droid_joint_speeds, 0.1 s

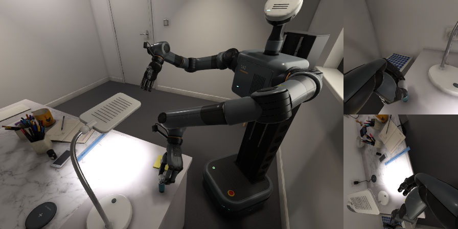R joints 42 60 -15 95 -96 72 -57, 631 -152 341, 38 90 -21, 38 -36 -85, 50, tips 16 13 124, 27 79 125, 6 80 124, -16 80 121. L joints 89 43 -101 75 -123 87 -19, 667 212 91, 51 8 -86, 7 -100 -6, 16, tips 16 -30 123, 25 -64 125, 6 -62 124, -14 -43 56. Torso joints 575. Camera 747 589 647, -26 -79 -56, -95 33 -2

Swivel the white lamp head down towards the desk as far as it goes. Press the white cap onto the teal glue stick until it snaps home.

[0.00, 0.00, 0.00, 0.01, 0.00, 0.00, 0.00, 0.48, 0.000, 0.000, 0.000, 0.000, 0.000, 0.000, 0.000, 0.000, 0.000, 0.000, 0.000, 0.000, -0.02, -0.01, -0.01, 0.01, -0.01, -0.01, 0.03, 0.98, 0.000, 0.000, 0.000, 0.000, 0.000, 0.000, 0.000, 0.000, 0.000, 0.000, 0.000, 0.000, 0.000]
